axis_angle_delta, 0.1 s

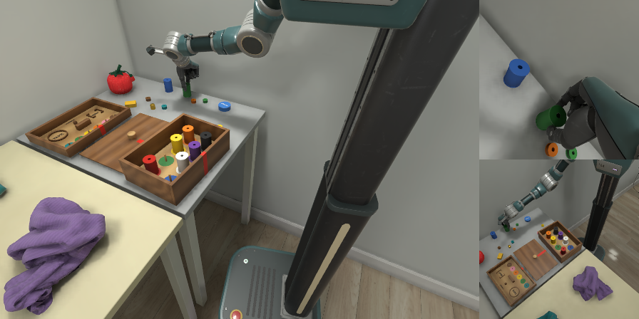R 479 -535 56, -1 0 -100, 5 -100 0, 18, tips 15 23 124, 16 69 125, 6 44 70, -10 40 62, -21 39 56. Base. Camera 86 416 550, 12 -73 -67, -98 -18 3

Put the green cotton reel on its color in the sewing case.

position: -0.4 2.4 2.9; rotation: 0.23 -0.22 0.95 1.6; gripper: 0.3; thumb: 0.0 0.7 -0.1; index: 0.0 -0.7 -0.1; middle: 0.0 0.0 -0.3; ring: 0.0 0.0 -0.3; little: 0.0 0.0 -0.2
base: 0.0 0.0 0.0
